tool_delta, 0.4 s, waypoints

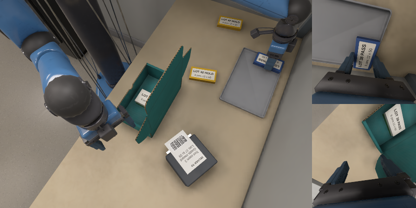R -149 512 124, 12 99 -7, 80 -6 60, 94. L 412 652 441, 15 98 -9, 50 0 87, 56. Base. Camera 679, -6 92 38, 100 7 0

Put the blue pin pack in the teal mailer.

R500500500 L487500432500500500488 B500500500
